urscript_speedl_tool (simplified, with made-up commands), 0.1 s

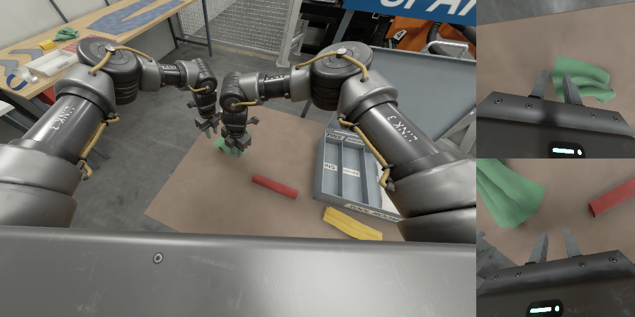R -8 561 384, 0 100 0, 74 0 -67, 31. L -121 580 499, 0 100 0, 69 0 73, 30. Base. Head 2 58. Camera 1494, 0 85 53, 100 0 0

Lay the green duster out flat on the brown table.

right: speedl(in_tool([0.068, -0.019, 0.027, 0.00, -0.01, 0.70]), a=5)
right: rq_move(183)
left: speedl(in_tool([0.007, 0.023, 0.035, -0.03, 0.02, -0.13]), a=5)
left: rq_move(186)
set_base([0.000, 0.000, 0.00])
set_head([0.00, 0.00])
